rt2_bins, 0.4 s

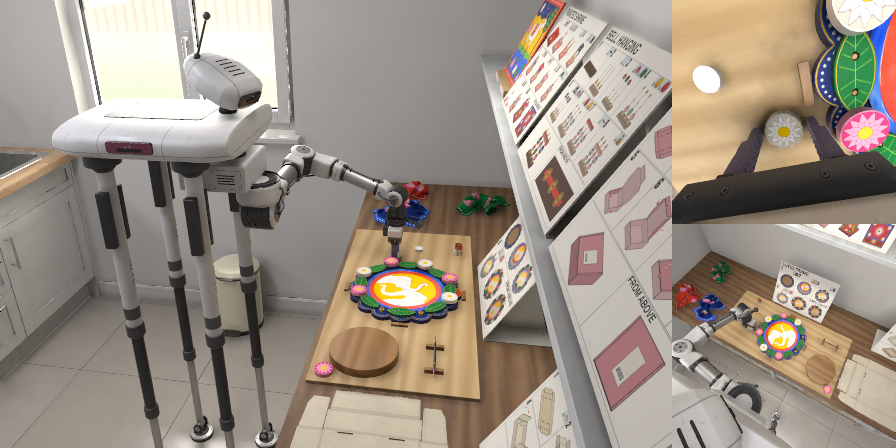R 623 309 26, 0 0 -100, 1 -100 0, 62. Base. Camera 774 -1497 1005, -18 89 -43, 98 19 -2

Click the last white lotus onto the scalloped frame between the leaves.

0 128 128 128 128 128 128 228 128 128 128
